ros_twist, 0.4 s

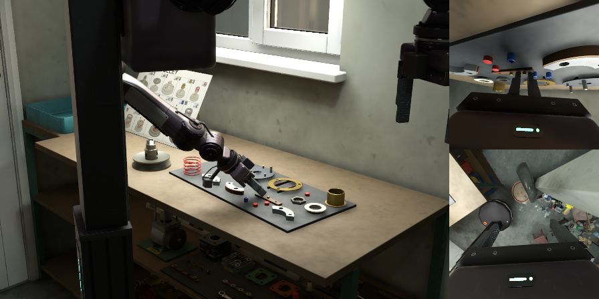R 343 -496 1226, 0 0 -100, 0 -100 0, 110. L 375 231 830, 71 -5 -71, 7 100 0, 13. Base. Camera -236 -1201 1466, 31 90 -31, 94 -33 0

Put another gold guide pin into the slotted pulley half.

right_twist: {linear: {x: 0.001, y: 0.000, z: 0.000}, angular: {x: 0.00, y: 0.00, z: 0.00}}
right_gripper: {position: 0.110}
left_twist: {linear: {x: 0.000, y: -0.001, z: 0.009}, angular: {x: 0.00, y: 0.00, z: 0.00}}
left_gripper: {position: 0.000}
cmd_vel: {linear: {x: 0.000, y: 0.000}, angular: {z: 0.000}}
